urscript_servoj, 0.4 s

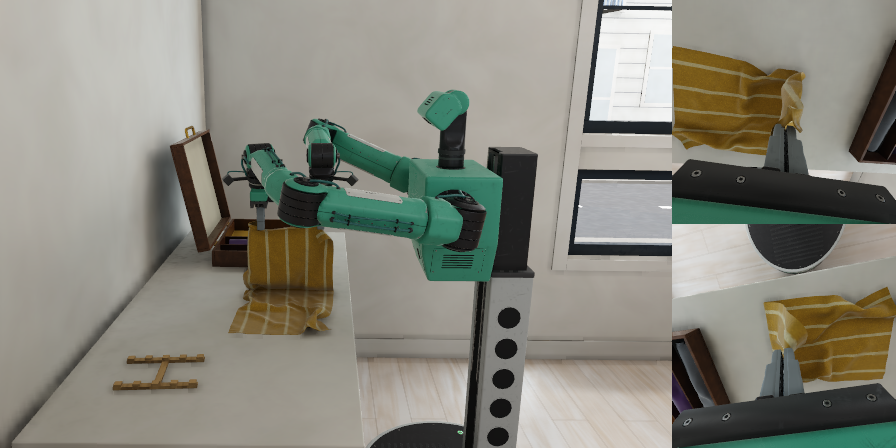R joints 112 22 -92 117 -69 93 -86, 419 -35 238, 0 -12 -99, -1 99 -12, 2. L joints 100 16 -85 87 101 -90 -108, 594 -30 235, 1 -13 -99, 1 -99 13, 2. Torso joints 599. Base. Camera 405 1667 686, -2 -97 -25, -100 1 2
servoj([1.9571, 0.3818, -1.6014, 2.0412, -1.1975, 1.6294, -1.5059]) # right
rq_move(251) # right
servoj([1.7480, 0.2748, -1.4880, 1.5110, 1.7631, -1.5788, -1.8777]) # left
rq_move(251) # left
set_torso([0.599])
set_base([0.000, 0.000, 0.0000])

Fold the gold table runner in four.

servoj([1.9130, 0.2225, -1.6591, 1.9690, -1.2464, 1.6207, -1.4368]) # right
rq_move(248) # right
servoj([1.6712, 0.4158, -1.4890, 1.6316, 1.7273, -1.4941, -1.9075]) # left
rq_move(248) # left
set_base([0.000, 0.000, -0.0001])
